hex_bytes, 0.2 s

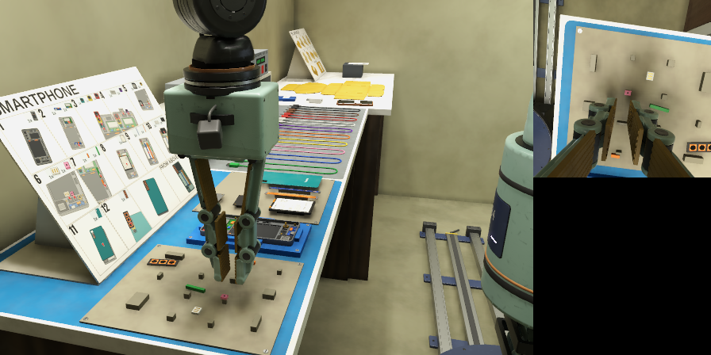R -50 325 549, 1 100 1, -96 0 26, 17. Camera 1181, 0 35 94, 100 1 0

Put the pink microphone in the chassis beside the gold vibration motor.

8D4826873800800800E6A
